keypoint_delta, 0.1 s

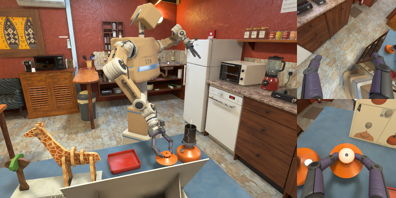R 82 520 736, 37 67 -64, -86 0 -51, 36, tips 0 -26 145, 0 26 146. L 408 142 1548, 49 73 -47, -52 -18 -83, 126, tips 0 75 146, 0 -74 147. Base. Camera 614, 0 32 95, 100 0 0

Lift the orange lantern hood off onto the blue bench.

R500544502488500493513500508t500522492i500468487 L500500500 B500500500
